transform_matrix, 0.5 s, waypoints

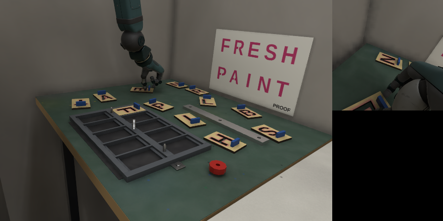R 613 -234 24, 28 23 -93, 62 -79 0, 14, tips 15 27 125, 15 67 125, 7 44 74. Base. Camera -320 -415 285, 93 11 -36, 14 -99 5
matrix: 0.732 0.619 0.284 0.613 0.576 -0.785 0.227 -0.234 0.364 -0.002 -0.931 0.024; gripper: 0.014; thumb: 0.015 0.027 0.125; index: 0.015 0.067 0.125; middle: 0.007 0.044 0.074
base: 0.000 0.000 0.000

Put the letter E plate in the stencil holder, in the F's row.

matrix: 0.734 0.617 0.285 0.613 0.575 -0.787 0.223 -0.234 0.362 0.000 -0.932 0.024; gripper: 0.002; thumb: 0.015 0.036 0.125; index: 0.015 0.060 0.125; middle: 0.007 0.044 0.073
